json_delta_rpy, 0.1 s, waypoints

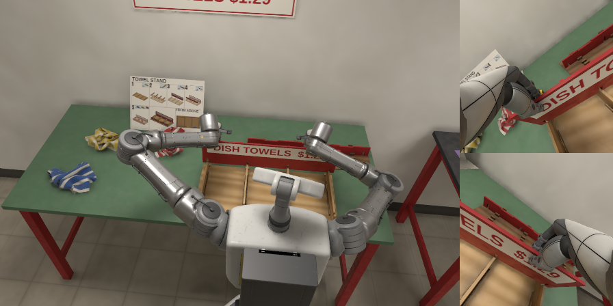R 646 -156 201, -1 1 -100, 100 0 -1, 3, tips 17 39 135, 25 58 136, 7 59 136, -11 58 132. L 645 274 203, -1 0 -100, -100 0 1, 3, tips 17 -39 135, 24 -58 135, 6 -59 135, -11 -58 132. Base. Camera -608 98 1363, 71 6 -70, 10 -99 1

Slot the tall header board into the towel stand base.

{"right": {"position": {"x": 0.5, "y": 0.3, "z": -9.5}, "rotation": {"roll": -0.3, "pitch": -0.4, "yaw": 0.1}, "grip": 0.00, "thumb": {"thumb_x": 1.0, "thumb_y": 20.1, "thumb_z": -7.1}, "index": {"index_x": -1.1, "index_y": -5.6, "index_z": -2.1}, "middle": {"middle_x": -0.8, "middle_y": -5.6, "middle_z": -3.0}, "ring": {"ring_x": -0.4, "ring_y": -5.4, "ring_z": -1.8}}, "left": {"position": {"x": 0.0, "y": -0.9, "z": -10.2}, "rotation": {"roll": -0.3, "pitch": -0.4, "yaw": 0.0}, "grip": 0.00, "thumb": {"thumb_x": 0.0, "thumb_y": -19.3, "thumb_z": -7.0}, "index": {"index_x": -1.7, "index_y": 12.7, "index_z": -4.9}, "middle": {"middle_x": -0.1, "middle_y": 2.6, "middle_z": -1.1}, "ring": {"ring_x": -0.4, "ring_y": 3.7, "ring_z": -1.9}}, "base": {"forward": -0.8, "left": -0.8, "turn_left": 0.0}}
